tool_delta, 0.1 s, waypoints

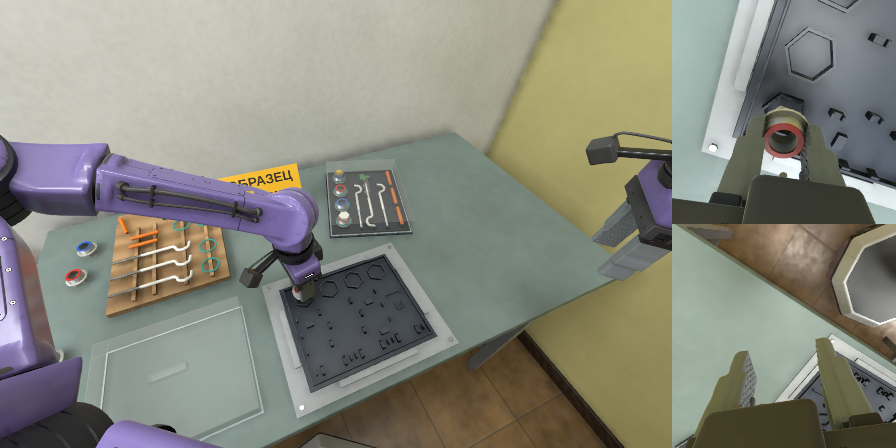R 377 323 237, 0 100 0, -41 0 -91, 50. L -70 526 301, 0 100 0, 54 0 -84, 31. Base. Camera 1433, 0 74 67, 100 0 0

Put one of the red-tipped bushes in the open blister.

R500500500 L500500503500500499492 B500500500
